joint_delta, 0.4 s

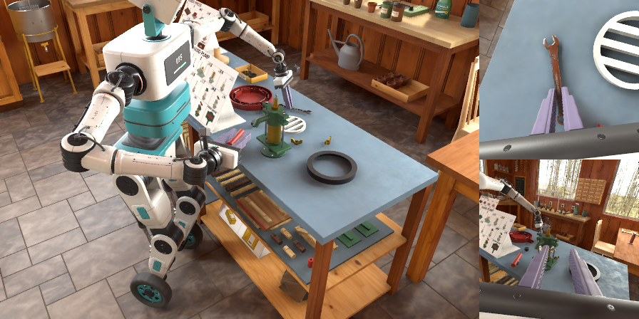R joints 65 81 -75 99 -10 62 -96, 444 -219 337, 16 98 -14, 99 -16 0, 40. L joints 84 80 -119 75 -75 41 -20, 439 583 18, 27 -4 -96, -15 -99 0, 12. Torso joints 383. Base. Camera 785 -1251 1037, -26 77 -59, 95 31 -1

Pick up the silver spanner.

L601596576651393669525488 B500500500
